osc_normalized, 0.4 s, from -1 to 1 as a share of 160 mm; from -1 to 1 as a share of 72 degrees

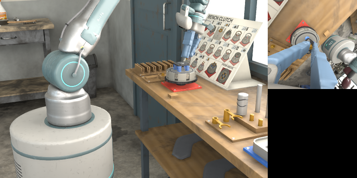R 558 30 129, -36 -10 -93, -88 -29 37, 9. Base. Camera -291 -1059 437, 46 83 -31, 87 -49 -3

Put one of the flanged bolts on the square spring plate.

[-0.003, -0.041, -0.053, -0.003, -0.005, -0.013, 0.99, 0.000, 0.000, 0.000]
